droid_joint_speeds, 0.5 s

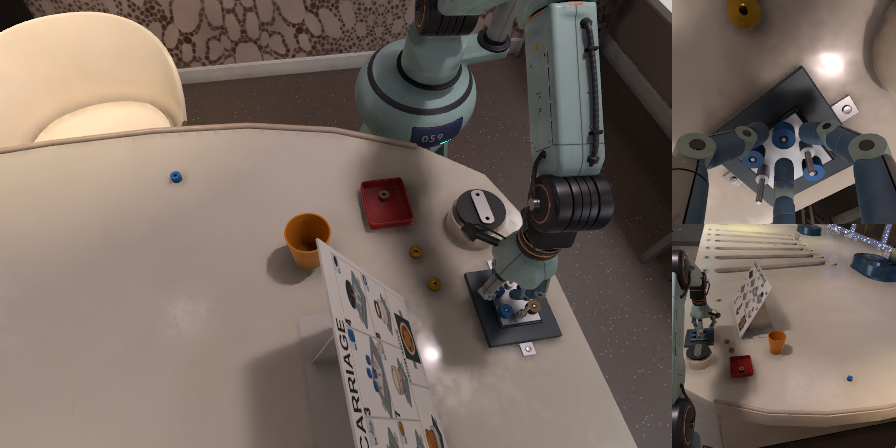R joints 13 38 78 2 58 -118, 571 -126 47, 0 0 -100, -26 97 0, 31, tips 0 -23 147, 20 11 146, -20 12 147. Torso joints 302. Base. Camera 778 -492 723, -51 16 -84, 29 96 1

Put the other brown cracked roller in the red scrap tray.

[-0.02, -0.06, -0.10, -0.01, 0.16, 0.33, 0.75, 0.000, -0.005, 0.000, 0.004, 0.004, 0.000, -0.003, 0.002, 0.000, 0.000, 0.000, 0.000, 0.000]
